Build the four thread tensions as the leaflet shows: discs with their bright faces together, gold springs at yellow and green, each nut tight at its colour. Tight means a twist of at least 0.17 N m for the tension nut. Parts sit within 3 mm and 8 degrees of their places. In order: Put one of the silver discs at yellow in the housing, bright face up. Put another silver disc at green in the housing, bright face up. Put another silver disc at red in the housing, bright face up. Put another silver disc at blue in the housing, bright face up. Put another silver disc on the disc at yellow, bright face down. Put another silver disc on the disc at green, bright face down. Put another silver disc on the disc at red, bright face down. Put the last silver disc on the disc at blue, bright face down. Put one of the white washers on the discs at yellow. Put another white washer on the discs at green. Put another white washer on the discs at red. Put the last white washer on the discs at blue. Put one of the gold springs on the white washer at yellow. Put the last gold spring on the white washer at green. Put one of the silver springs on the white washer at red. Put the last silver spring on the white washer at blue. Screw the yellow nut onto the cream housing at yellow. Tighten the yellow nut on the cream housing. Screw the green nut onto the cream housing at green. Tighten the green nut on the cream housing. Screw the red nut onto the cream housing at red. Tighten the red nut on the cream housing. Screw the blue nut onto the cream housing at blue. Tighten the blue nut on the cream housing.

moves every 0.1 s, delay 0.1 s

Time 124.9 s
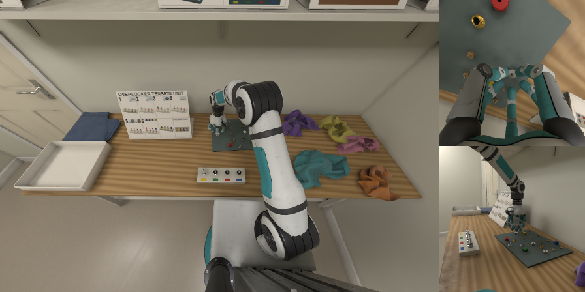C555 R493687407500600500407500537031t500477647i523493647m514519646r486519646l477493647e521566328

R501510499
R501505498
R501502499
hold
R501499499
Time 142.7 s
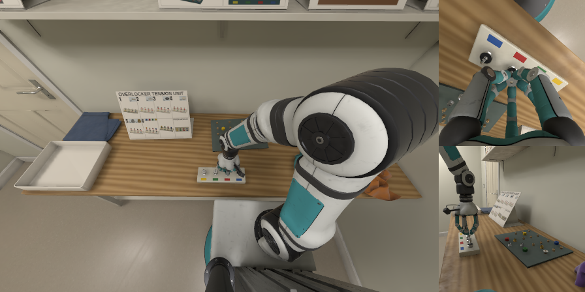C555 R510674337500600500407500538018t500483646i515495646m510514646r489515646l483494646e537529283

R501503500
R501502499r502497498l504502498
R501502499t500502499i497501498m498497498
R501502499r502498498
hold
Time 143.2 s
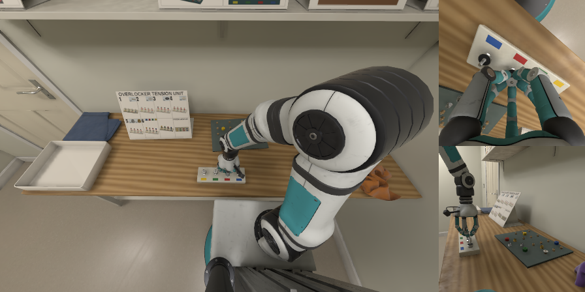C555 R510676337500600500407500538018t500483646i516495646m510514646r490515646l483495646e537530284

Ri496501498m497496498r502497498
Rt500503498r502496498l505502497
Ri495502498
hold
R501501500t500503499
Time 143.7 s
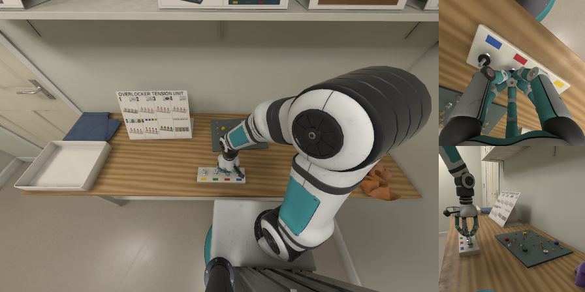C555 R510676337500600500407500538018t500483646i515495646m510514646r490515646l483495646e537530284

R501502500
R501505500
R501507499
R501509499
R501509499
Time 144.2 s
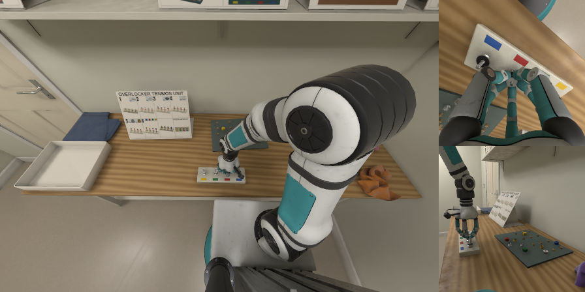C556 R510679337500600500407500538018t500484646i515495646m510514646r490515646l483495646e535531288

R501507500
Rt500502499i497501498r501497499l504501498
R500500499t500501500i499500500m499499500r500499500l501500500
Rt500499500i501500500m500501500r500501500l499500500
R501500499r500501500
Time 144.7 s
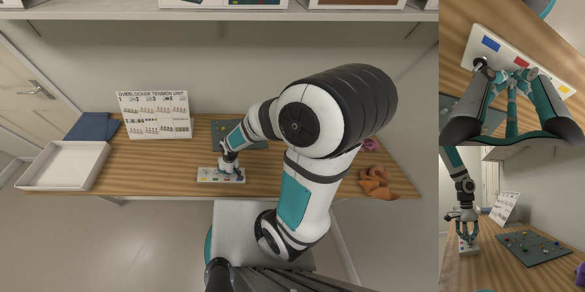C555 R510681337500600500407500538020t500483647i516495646m510514647r489515646l483494646e534532289

Rt500499500i501500500m501501500l499500500
R501500500t500499500r499501500l499500500
Rt500497500i503499500m502503500r498503500l497499500
Rt500496500i504499500m503504500r497504500l495499500
Ri503499500r498502500l497499500
Rt500497500i503499500
